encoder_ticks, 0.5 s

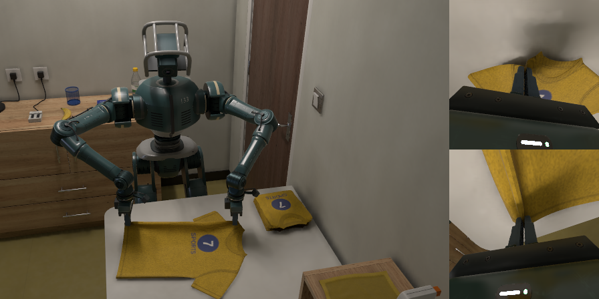R joints 97 47 -123 105 -93 61 -21, 432 -233 842, 0 0 -100, 98 -21 0, 5. L joints 95 31 -124 81 -80 61 -55, 520 199 842, 0 1 -100, 98 -20 -1, 4. Torso joints 404. Base. Camera 1935 -244 2077, -83 23 -51, 24 97 3
3150,2583,646,3244,990,2748,1814,5,3134,2397,642,2971,1139,2745,1424,4,404,0,0,2048

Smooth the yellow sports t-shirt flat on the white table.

3177,2587,658,3241,995,2772,1808,7,3158,2397,654,2970,1136,2755,1426,0,404,0,0,2048
